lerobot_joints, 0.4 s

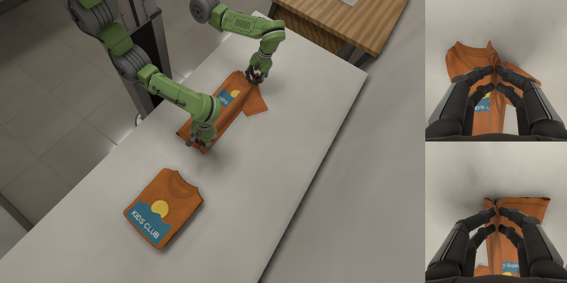R joints 0 -16 37 83 132 131 -48, 435 -199 871, 0 0 -100, -100 0 0, 0, tips 18 -6 147, 18 11 147, -18 9 147, -18 -8 147. L joints 1 -14 34 86 132 132 -50, 435 203 870, 0 0 -100, 100 0 0, 1, tips 18 6 147, 18 -11 146, -18 -9 147, -18 8 147. Torso joints 802. Base. Camera 600 -449 1622, -16 34 -93, 80 60 8
{"right_j1.pos": 0.3, "right_j2.pos": -15.9, "right_j3.pos": 37.2, "right_j4.pos": 83.0, "right_j5.pos": 132.4, "right_j6.pos": 131.0, "right_j7.pos": -48.2, "right_grip.pos": 0, "right_thumb_x.pos": 18.3, "right_thumb_y.pos": -5.6, "right_thumb_z.pos": 146.6, "right_index_x.pos": 18.4, "right_index_y.pos": 10.8, "right_index_z.pos": 146.7, "right_middle_x.pos": -18.4, "right_middle_y.pos": 8.7, "right_middle_z.pos": 147.0, "right_ring_x.pos": -18.4, "right_ring_y.pos": -8.1, "right_ring_z.pos": 147.1, "left_j1.pos": 0.9, "left_j2.pos": -14.3, "left_j3.pos": 33.7, "left_j4.pos": 85.5, "left_j5.pos": 131.6, "left_j6.pos": 132.3, "left_j7.pos": -49.5, "left_grip.pos": 1, "left_thumb_x.pos": 18.4, "left_thumb_y.pos": 5.9, "left_thumb_z.pos": 146.9, "left_index_x.pos": 18.4, "left_index_y.pos": -11.1, "left_index_z.pos": 146.5, "left_middle_x.pos": -18.4, "left_middle_y.pos": -9.4, "left_middle_z.pos": 146.9, "left_ring_x.pos": -18.4, "left_ring_y.pos": 7.7, "left_ring_z.pos": 146.8, "t1.pos": 801.9, "forward.pos": 0.0, "left.pos": 0.0, "turn_left.pos": 0.0}

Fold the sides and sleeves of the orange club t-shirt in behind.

{"right_j1.pos": 0.3, "right_j2.pos": -22.4, "right_j3.pos": 43.5, "right_j4.pos": 87.1, "right_j5.pos": 127.1, "right_j6.pos": 138.8, "right_j7.pos": -53.6, "right_grip.pos": 0, "right_thumb_x.pos": 18.4, "right_thumb_y.pos": 21.4, "right_thumb_z.pos": 129.0, "right_index_x.pos": 18.4, "right_index_y.pos": -28.0, "right_index_z.pos": 121.0, "right_middle_x.pos": -18.4, "right_middle_y.pos": -30.1, "right_middle_z.pos": 120.3, "right_ring_x.pos": -18.4, "right_ring_y.pos": 31.4, "right_ring_z.pos": 119.5, "left_j1.pos": 1.1, "left_j2.pos": -20.7, "left_j3.pos": 40.2, "left_j4.pos": 89.6, "left_j5.pos": 126.0, "left_j6.pos": 140.3, "left_j7.pos": -55.3, "left_grip.pos": 0, "left_thumb_x.pos": 18.4, "left_thumb_y.pos": -21.5, "left_thumb_z.pos": 129.2, "left_index_x.pos": 18.4, "left_index_y.pos": 27.5, "left_index_z.pos": 121.7, "left_middle_x.pos": -18.4, "left_middle_y.pos": 29.1, "left_middle_z.pos": 121.3, "left_ring_x.pos": -18.4, "left_ring_y.pos": -29.7, "left_ring_z.pos": 120.3, "t1.pos": 801.9, "forward.pos": 0.1, "left.pos": 0.0, "turn_left.pos": 0.0}
